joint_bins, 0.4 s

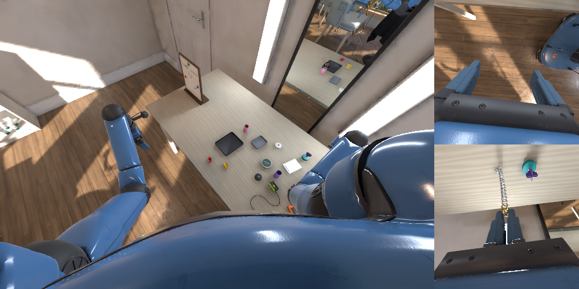R joints 61 17 91 -3 -84 -1, 337 -695 215, 15 -37 -92, 87 49 -5, 9. L joints 8 25 92 4 -112 105, 583 272 270, 9 -6 -99, -93 -37 -6, 94. Torso joints 830. Base. Camera 96 -14 940, 49 -10 -86, -20 -98 0

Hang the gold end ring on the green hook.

126 141 165 135 80 93 1 128 128 128 128 128 128 255 128 128 128 128
